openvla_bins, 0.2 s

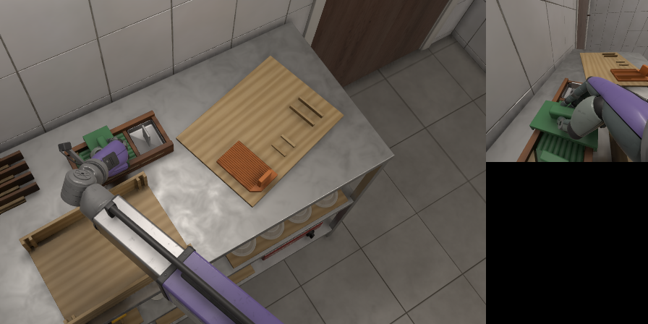R -353 -40 1448, -40 -17 90, 85 -44 30, 17, tips 15 31 122, 23 63 123, 6 63 122, -8 29 65, -16 31 56. Base. Camera 1411, 9 -42 -90

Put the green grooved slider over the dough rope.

129 130 129 133 126 129 6 128 128 128 128 128 128 128 128 128 128 128 128 128 128 128 128 128 128
